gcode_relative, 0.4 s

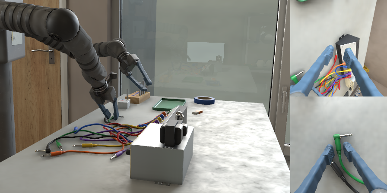R 504 -47 19, 29 50 -82, 87 -49 0, 22. L 660 46 138, 53 -54 -66, 47 -47 75, 25. Camera 477 -1558 388, 11 98 -18, 99 -11 2

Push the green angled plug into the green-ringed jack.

T1 G91 G1 X0.0 Y0.1 Z0.0 A0.0 B0.0 C0.0 S0.3
T2 G91 G1 X0.0 Y0.1 Z0.0
